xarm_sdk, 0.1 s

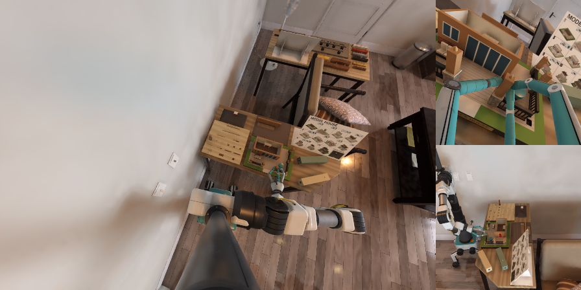R 354 -402 83, 92 -9 -39, -11 -99 -1, 10, tips 0 -18 198, 5 7 196, -4 7 196. Base. Camera 27 -1 1212, 35 8 -93, 20 -98 -1
arm.set_servo_cartesian([354.1, -401.8, 83.4, -177.9, -66.9, -8.0])
arm.set_gripper_position(47)
arm.move_thumb(0.0, -18.0, 198.3)
arm.move_index(4.8, 6.5, 196.2)
arm.move_middle(-4.1, 6.5, 196.4)
base.move(0.0, 0.0, 0.0)

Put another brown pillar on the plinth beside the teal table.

arm.set_servo_cartesian([354.3, -402.3, 77.2, -177.8, -66.9, -9.1])
arm.set_gripper_position(110)
arm.move_thumb(0.0, 12.0, 186.3)
arm.move_index(-22.3, -13.5, 180.2)
arm.move_middle(21.9, -12.5, 180.4)
base.move(0.0, -0.1, 0.0)
